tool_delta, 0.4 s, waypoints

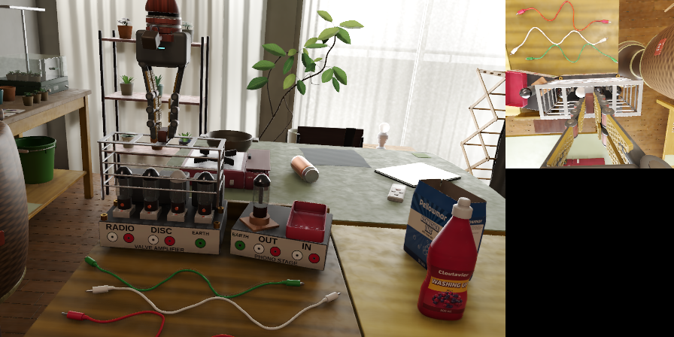R -161 193 820, 0 100 0, -100 0 4, 17. Base. Camera 445, 2 31 95, 100 -6 0

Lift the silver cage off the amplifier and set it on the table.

R551492441500500500483 B500500500
